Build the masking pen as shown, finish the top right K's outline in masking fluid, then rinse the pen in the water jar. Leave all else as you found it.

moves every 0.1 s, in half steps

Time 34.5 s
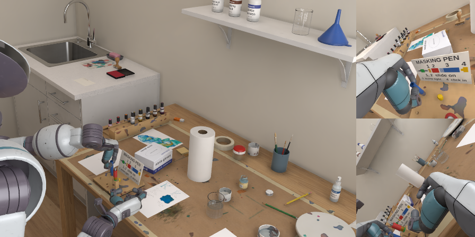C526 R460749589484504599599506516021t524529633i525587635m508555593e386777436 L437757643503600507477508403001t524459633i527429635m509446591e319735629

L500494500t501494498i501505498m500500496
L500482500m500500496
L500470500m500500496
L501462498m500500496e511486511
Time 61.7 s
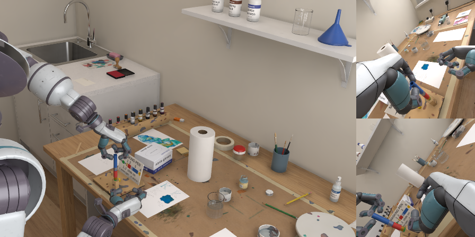C526 R460749589484504599599506516021t524529633i525587635m508555593e385776436 L446732616507600499401507492007t525461633i526422636m509446593e319630652

L498498501500438500500
L498498501502430499500e531532506
Re500502500 L498500499502418499500
L497500497502406499500
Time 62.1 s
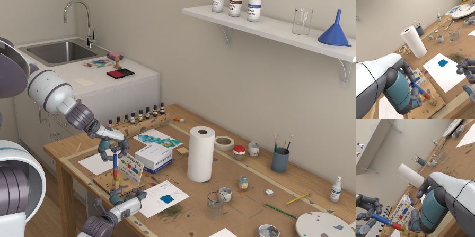C526 R460749589484503599599506516021t524529633i525587635m508555593e385777436 L446732617507600502421507439007t525461633i526422636m509446593e324638654

L499498496502400501500e620504498
L496508495501406504500e630506489
L499502496503424503500e606500487
L497502497503448503500
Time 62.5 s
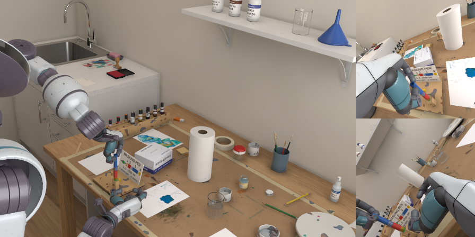C526 R461750589484504599599506516021t524529633i525587635m508555593e385776436 L445732616505600506471507404007t525461633i526422636m509446593e347639653

hold
L498500499501494504500
hold
hold
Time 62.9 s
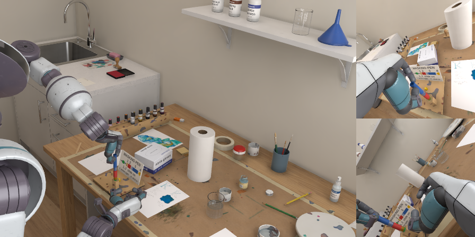C526 R460749589484504599599506516021t524529633i525587635m508555593e385777436 L445732616503600507478507403007t525461633i526422636m509446593e351640652

hold
Lt499499501i500502500
Lt500495501i501505500
Lt500495500i501505500
L500500500500502500500i501505500
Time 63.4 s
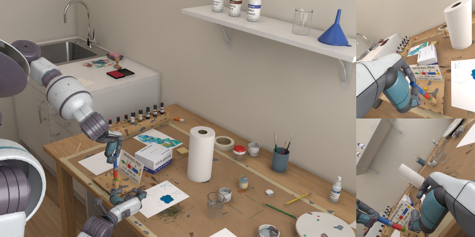C526 R460749589484504599599506516021t524529633i525587635m508555593e385777436 L445732616503600507477507403002t524458634i527426636m509446593e352640652

L500500500500500500500t500500499i500502499
L500500500500502500500t500497497i500505497m500500498
L500500500500522500500t501493496i501508495m500501496
L502500501500548500500t501491496e441490510
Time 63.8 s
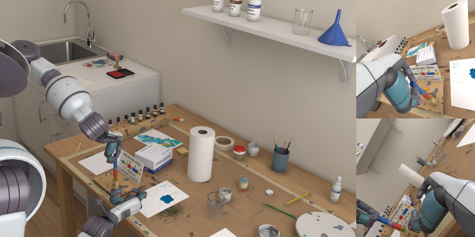C526 R461749589484503599599506516021t524529633i525587635m508555593e385777436 L445732616503600507474507404001t524458633i527428635m509446592e349640652

L501500504500576500500t501491496i502508496m500500496
L503498503499594498500t501491497m500500496e379498511
L501500502498600499500m500500496e375496506
L502498501498596499500m500500496
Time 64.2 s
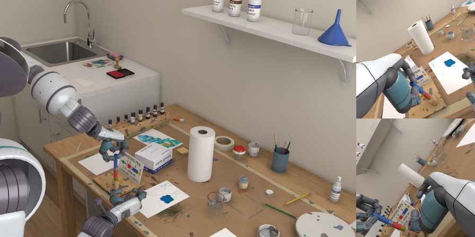C526 R460750589484504599599506516021t524529633i525587635m508555593e386776436 L446732616505600504419506441000t525457633i528428635m509446586e328638654

L504498501497584497500e426484494
Re499504502 L504500499497572497500m500500496
L503500497498564499500
L504498499498556499500
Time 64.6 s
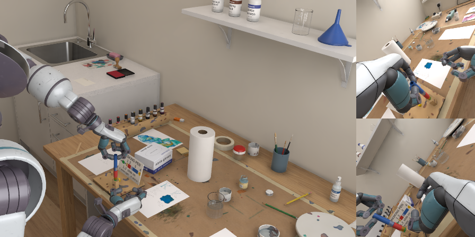C526 R460749589484503599599505516021t524529633i525587635m508555593e386777436 L446732616506600501400507493000t525457633i528428635m509446581e319631653

L502500499496542499500i501509496m500499498
L502498501498532499500
L502498501498530501500e524462489
L504500501500530500500m500499499
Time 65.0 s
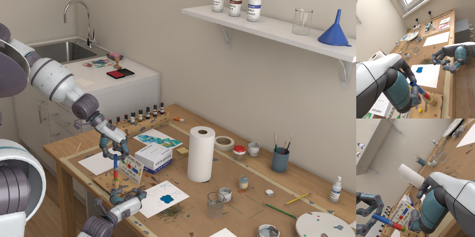C526 R460749589484503599599506516021t524529633i525587635m508555593e385777436 L447732616506600498402507521000t525457633i527428635m509445579e324621650

L504500499500528500500e487544514
L500500500498528501500
L498500501498534501500
L500500500499544498500
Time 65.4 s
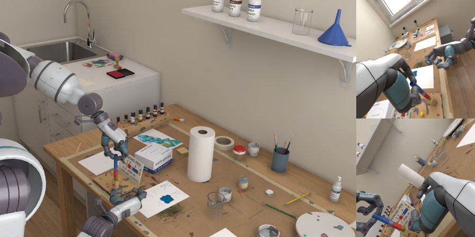C526 R460749589484504599599506516021t524529633i525587635m508555593e385776436 L447732616505600496410506543000t525457633i527428635m509444579e321633653

L501500498499552498500
L501500498500554500500
L501500498500564500500e543546507
L501500498498582501500
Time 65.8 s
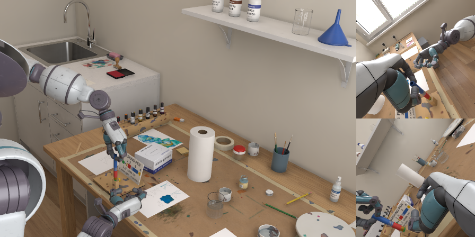C526 R460749589484504599599506516021t524529633i525587635m508555593e385777436 L447732615504600495435507576000t525457633i527428635m509444579e324647655

L503500495499594502500e598530500
L503500495501600502500
L501500496502604501500e621510487
L499502496502604501500e623502480
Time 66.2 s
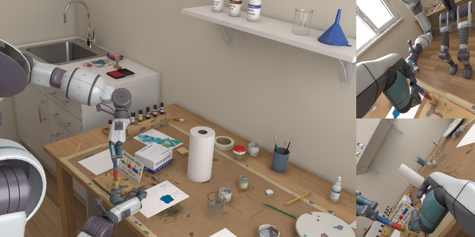C526 R461750589484504599599506516021t524529633i525587635m508555593e385777436 L447732614500600492503508600000t525457633i527428635m509444579e345652655

L497502497503604503500e615492474
L498502499503604503500e612484469
L498502499505604503500e599472466
L496502501505604503500e586474467
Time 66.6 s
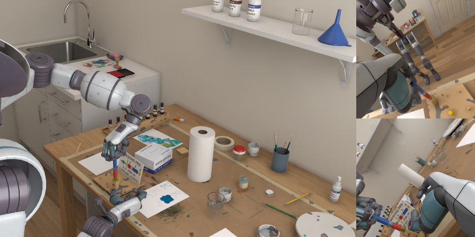C526 R461750589484504599599506516021t524529633i525587635m508555593e385776436 L446732614496600494572507569000t525457633i527428635m509444579e367650649

Re502502499 L496500501505596503500
L496500501505578503500
L499498502506552500500
L499504502504524501500
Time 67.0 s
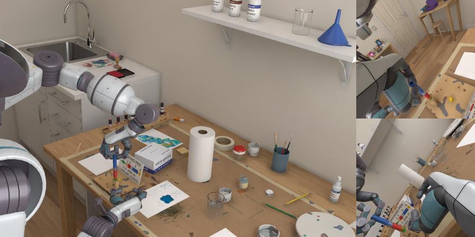C526 R461749589484504599599506516021t524529633i525587635m508555593e385776436 L445732614493600498598507518000t525457633i527428635m509444579e376647645

hold
hold
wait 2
Lt501493497i501507497
Lt500497499i500503499
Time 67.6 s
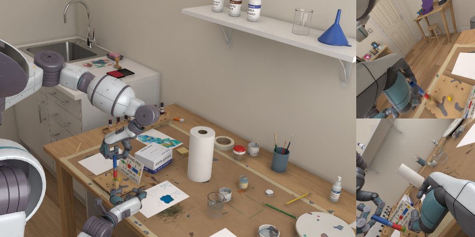C526 R460749589484503599599506516021t524529633i525587635m508555593e385777436 L445732614493600500598507516000t525457633i527428635m509444579e377647644

Lt500501500i500499500
L500500500500498500500
L502500499500478500500t500501500
L502500499500452500500t500501500i500499500e482508509
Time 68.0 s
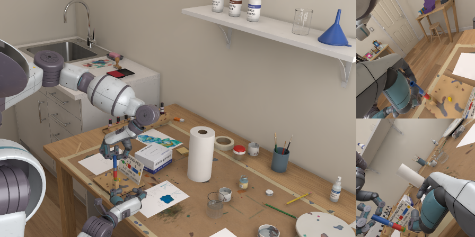C526 R460749589484503599599506516021t524529633i525587635m508555593e385777436 L445732614493600500598507518002t525459633i527427636m509444579e376647645

L502500501500426500500t500503500i500498500e465510516
L504500501500406500500i499497499e448512523
Re498500501 L502500501500398500500t501503499i500497499e427510529
L502498501499396498500t500501500i500498500m500501504e409506530
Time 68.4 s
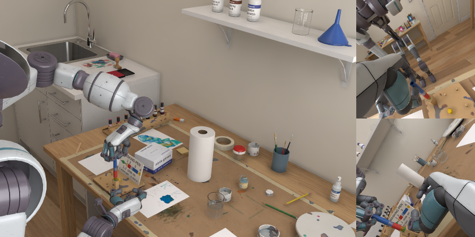C526 R461750589484504599599506516021t524529633i525587635m508555593e385777436 L446733614494600496564507577007t525461633i527424635m509444579e366649649

L503496503497396497500t500499500m500500507
L501500504497396497500m500499509e389506527
L501500504498396499500i499500500m500500508e386494522
Re499502502 L501498504499396498500m500501506
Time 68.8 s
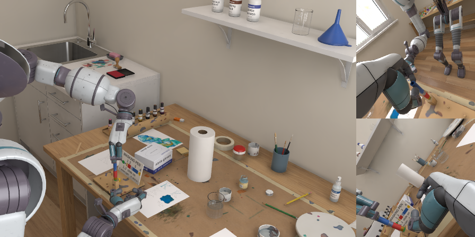C526 R460750589484504599599506516021t524529633i525587635m508555593e385777436 L447733615498600494492506599006t525461633i527423635m509445588e344649654

L499498502499398496500
L501494502498402494500m500500502e397472502
L498500501499416496500
L498496501499432496500e448452492
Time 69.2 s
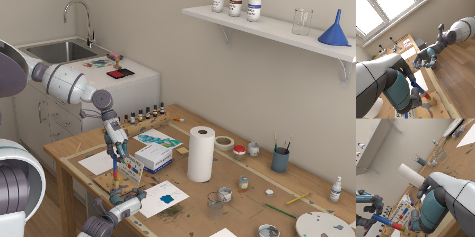C526 R460749589484503599599506516021t524529633i525587635m508555593e385777436 L447732615503600495429506570006t525461633i526423635m509445591e325643655

L500500500499442498500
L500500500501448498500e498424484
L500498500501460498500
L499498498501472498500e521424479
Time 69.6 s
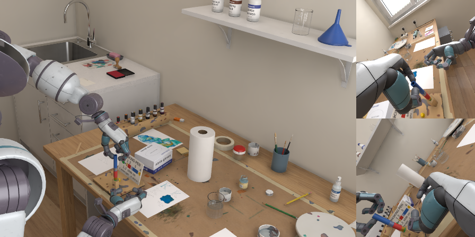C526 R461749589484503599599506516021t524529633i525587635m508555593e385776436 L447732616506600496408507538006t525461633i526423635m509445592e322628652

L498502501502476499500
L498498501500476500500e525436478
L498498501500476500500e509470489
L498502499500476500500m500500501
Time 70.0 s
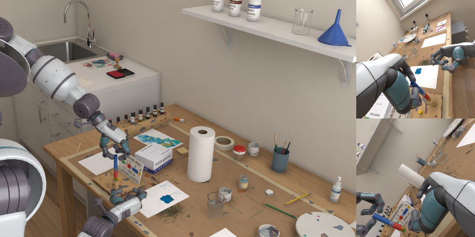C526 R461749589484503599599506516021t524529633i525587635m508555593e385776436 L447732616507600497402507521006t525461633i526423635m509445592e327616648

L498500501500476500500
L499500502500474500500
L499500502500462500500
L498500501502446499500
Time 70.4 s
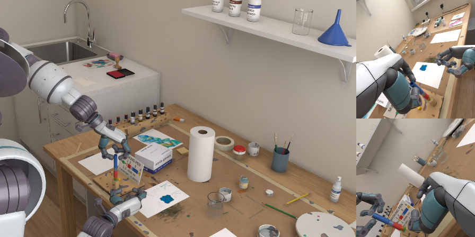C526 R460749589484504599599506516021t524529633i525587635m508555593e385776436 L447733616507600498400507499006t525461633i526423635m509445592e320628652

L497500503502436499500e497556513
L499498502502428499500
L498498499502416499500e562520506
L497502497500406500500e596508500
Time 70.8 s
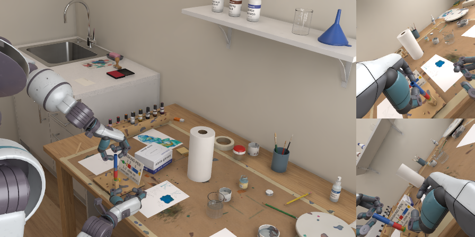C526 R460749589484504599599506516021t524529633i525587635m508555593e385776436 L446732617507600502416507447006t525461633i526423635m509445592e325637654

L497502497502400501500
L497502497503406503500e626500490
L496502495503424503500
L499500496503450503500
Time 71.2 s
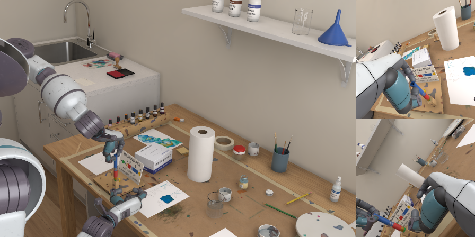C526 R461749589484503599599506516021t524529633i525587635m508555593e385776436 L445732616505600506467507406006t525461633i526423635m509445592e347638653

L497504497501476504500e543500490
hold
hold
hold
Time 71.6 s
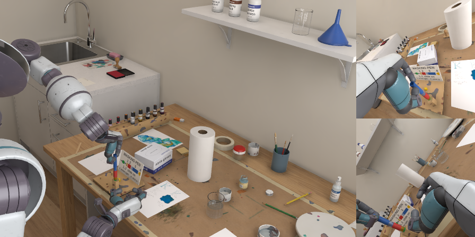C526 R460749589484503599599506516021t524529633i525587635m508555593e385776436 L445732616504600507477508403006t525461633i526423635m509445592e352638652

L500500500501500502500t499497500i500503500
Lt499495500i500505500
Li501505500
L500500500500502500500t500501500i500501500
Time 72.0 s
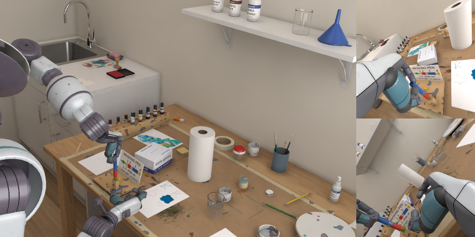C526 R461749589484503599599506516021t524529633i525587635m508555593e385776436 L445732616503600507477508403001t524458633i527426636m509445592e352638651

L500500500500500500500t501495497i501505497m500500499
Lt502488494i502511494m500501496
Lt502483491i503515491
L500500500500506500500t502485492m500500496
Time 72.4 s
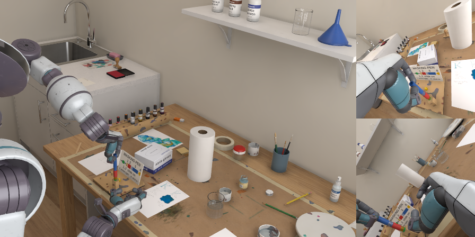C526 R460749589484504599599506516021t524529633i525587635m508555593e385776436 L445732616503600507477508403000t524457632i527427635m509446589e352638651

L501500502500526500500t503483492i503516492m500500496
L501500502500550500500m500500496e435494512
L501500502498580501500m500500496e399492512
Re500500500 L503502503498600499500m500500496e372496511
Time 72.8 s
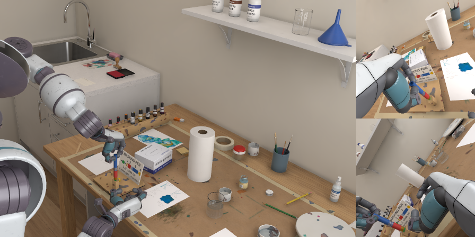C526 R461750589484503599599506516021t524529633i525587635m508555593e385777436 L446732616504600506444507417000t524457633i527427635m509446585e340637653

L501500504499600496500
L503502503499594496500m500500496e402494498
Re496502501 L504502501498582499500
L504502499498566499500
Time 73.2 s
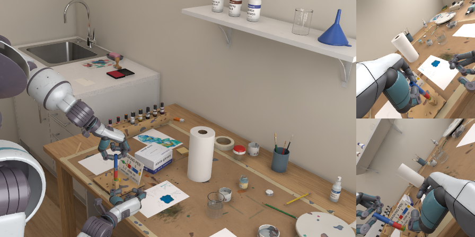C526 R460750589484504599599506516021t524529633i525587635m508555593e385777436 L446732616506600502404506472000t524457633i527428635m509446580e321634653

L504502499498554499500m500498499
L500502500496550499500
L502502499496548499500
L502502501498538499500e536430480
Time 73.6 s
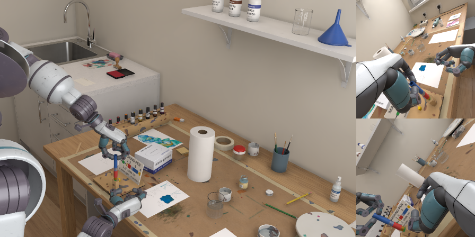C526 R460749589484503599599506516021t524529633i525587635m508555593e385777436 L446732616507600499401507511001t524457633i527428635m509444579e322623650

L502500501500530500500e526464489
L502500501500526500500
L502500501498524499500
L502502499498526501500
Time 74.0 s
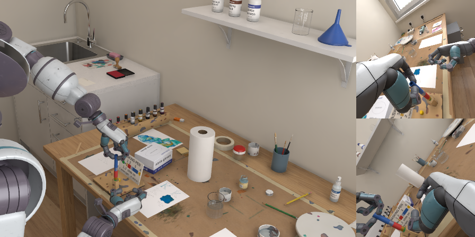C526 R461749589484503599599506516021t524529633i525587635m508555593e385776436 L447732616506600497405507531001t524457633i527427635m509444579e324622650

L500500500500526500500
L500500500499526498500
L502500499498526499500
L501500498498534501500
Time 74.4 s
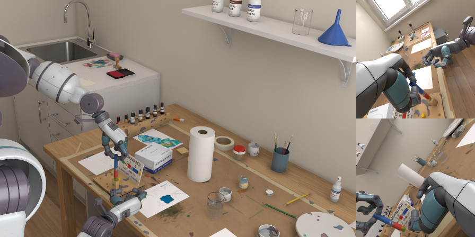C526 R460749589484504599599506516021t524529633i525587635m508555593e385776436 L447732616506600496413507549001t524457633i527428635m509444579e321636654

L501502498500550500500
L501500498500564500500e536554509
L501500498498574501500
L501500498498590501500e582534502
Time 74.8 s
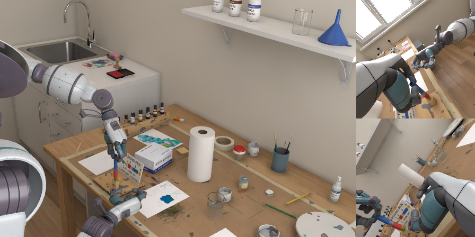C526 R460750589484504599599506516021t524529633i525587635m508555593e385777436 L447732615503600494443507582001t525457633i527428635m509444579e327647656

L501500496500606500500
L502502493501612502500e627514487
L500502494501612504500
L499502496503612503500e625498473
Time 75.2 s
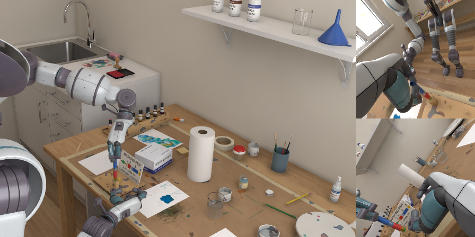C526 R461749589484504599599506516021t524529633i525587635m508555593e385776436 L447732614499600492520508598000t527456633i527427635m509444579e350652653

L497502497503606503500e612480469
L498500499503586503500e591474470
L498500499503562503500
L496500501505532503500
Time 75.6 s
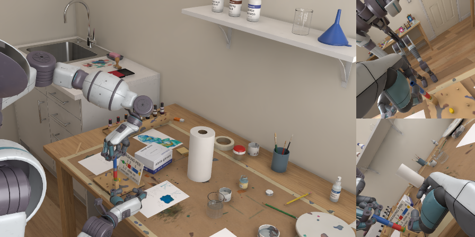C526 R461750589484503599599506516021t524529633i525587635m508555593e385777436 L446732614495600494575508566000t528456633i527428635m509444579e368649648

hold
L498502501502502501500t497484491i503516490
hold
Lt498489495i502511494
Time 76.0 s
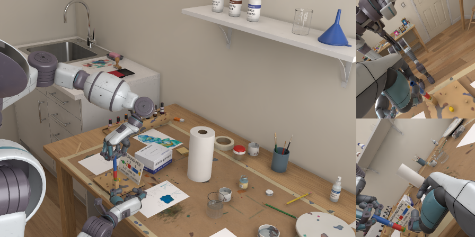C526 R460749589484504599599506516021t524529633i525587635m508555593e385777436 L446732614494600495577507563000t528456633i527428635m509444579e369649648

Lt500497499i501503499
Lt500501500i500499500
hold
Lt500501500i500499500
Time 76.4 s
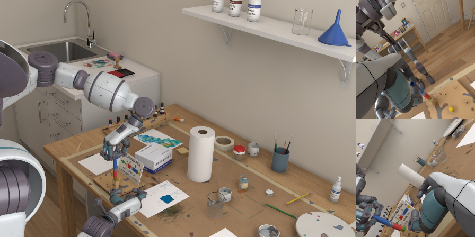C526 R460749589484504599599506516021t524529633i525587635m508555593e385777436 L446732614494600496577507563002t528458633i527426636m509444579e369649648

Lt500501500i500499500
Lt500504500i500496500
Lt498509501i499492499m500501505
Lt496509500m500502509
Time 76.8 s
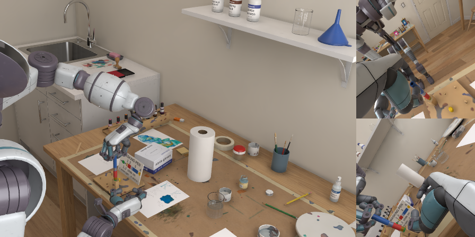C526 R460749589484504599599506516021t524529633i525587635m508555593e385777436 L446732614494600496578507563008t528462633i527422635m509444580e369649648

Lt497504500i499496500m500502509
Lm499500507
Lt499498500m499500505
L500492500m500500504
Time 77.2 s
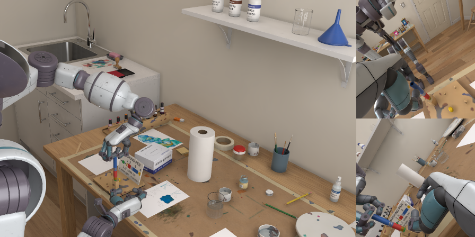C526 R460749589484503599599506516021t524529633i525587635m508555593e385777436 L446732614494600496578507563013t525466633i526418635m508446590e369649648

L500472500e496480499
L501458502500496500500e494474500
L500466506501482498500e477484506
L498484509501470496500e466496512
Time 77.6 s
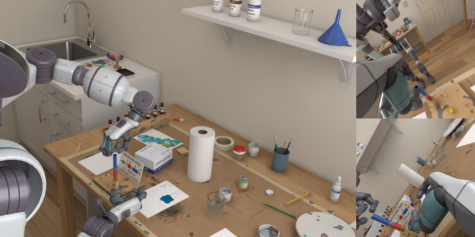C526 R460750589484503599599506516021t524529633i525587635m508555593e385777436 L446726614494600496576507565012t524465633i526418635m509446593e367645648

L499494513498464494500e462498513
L499502513498464494500
L501502512500464494500
L501500510500464494500
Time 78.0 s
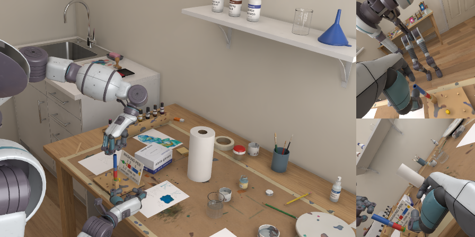C526 R460750589484504599599506516021t524529633i525587635m508555593e385777436 L446725617499600496556504583012t524465633i526418635m509446593e358645651

L499502511498464494500e451500512
L499502513498462494500
L499502513500462494500
L499502511500464492500
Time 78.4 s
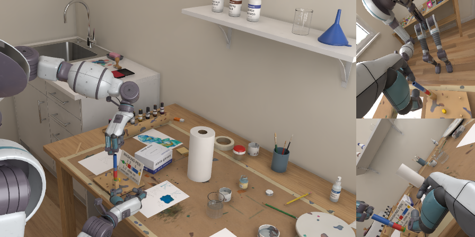C526 R460749589484503599599506516021t524529633i525587635m508555593e385777436 L446726619504600497531502595012t524465633i526418635m509446593e348646653

L501500510500464492500e448502508
L501502510500464494500e450494506
L501502510500464494500e452500505
L501500510500464494500e452504505
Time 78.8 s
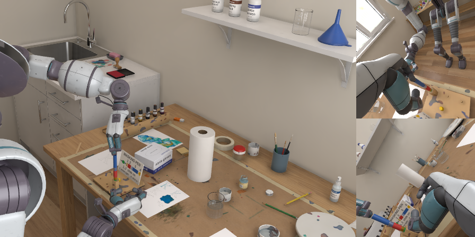C526 R460749589484503599599506516021t524529633i525587635m508555593e385776436 L447726622510600499504500600012t524465633i526418635m509446593e338646655

Re500502500 L499502513500464492500e451500503
L499502513500464492500e449496502
L501498512500464492500
L500504508498462494500
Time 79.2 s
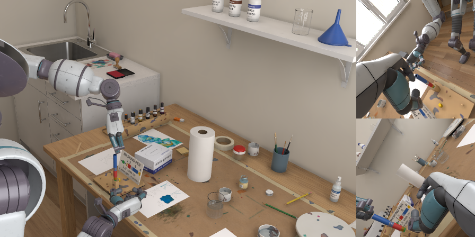C526 R460749589484504599599506516021t524529633i525587635m508555593e385776436 L447726625515599503473501596012t524465633i526418635m509446593e328645655

L501502510500462494500
L501502510500464494500e458492499
L501502510500464494500e462488496
L500500508500464494500e463484496
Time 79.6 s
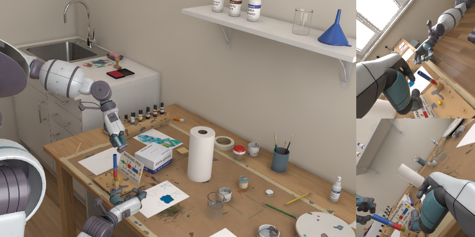C526 R460749589484504599599506516021t524529633i525587635m508555593e385777436 L448727627517598508447502585012t524465633i526418635m509446593e320644655

L501500510500464492500e465484495
L501502510500464492500
L501502510500464494500
L501502510500464494500e480488495
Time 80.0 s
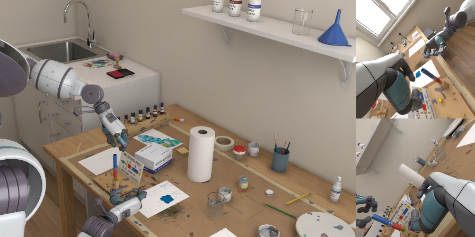C526 R460749589484503599599506516021t524529633i525587635m508555593e385776436 L448727629519598512428505569012t524465633i526418635m509446593e314640654

L503502510502464493500e479504498
L501508510503464495500e479514500
L501520510501466496500e486524502
Re498502501 L500542508501470496500e490536503
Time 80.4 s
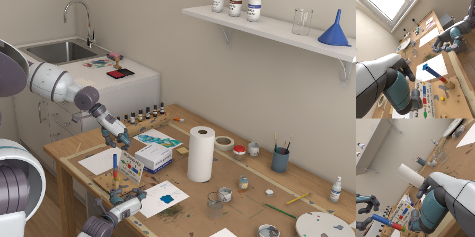C526 R460750589484504599599506516021t524529633i525587635m508555593e385776436 L448729632518597518411508545012t524465633i526418635m509446593e310643654

Re499504502 L501568504501484496500e504540505
L499594502499494498500e516544506
L501598502
L500598500
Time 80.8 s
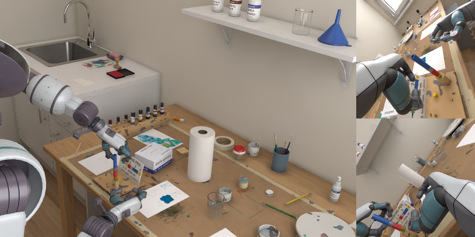C526 R460749589484504599599506516021t524529633i525587635m508555593e385777436 L448747633518596519408510537012t524465633i526418635m509446593e313652655

L500592500
L498580501
L498554501
L500528500
